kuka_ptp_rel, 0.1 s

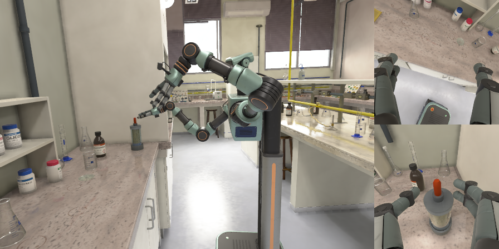R joints 43 1 95 13 -65 84, 767 -202 245, 94 18 -28, 18 -98 -2, 58, tips 0 -38 145, 12 37 147, -12 37 146. L joints 36 113 108 -76 79 -46, 444 496 421, 67 12 -73, 39 -89 21, 126, tips 0 75 145, 12 -74 147, -12 -74 147. Torso joints 673. Base. Camera 184 1389 493, 15 -97 -19, -99 -14 -4

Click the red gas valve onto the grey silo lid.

R: PTP_REL {A1 -2.34, A2 1.02, A3 5.17, A4 0.59, A5 -2.67, A6 1.10}
R: GRIP(60.0)
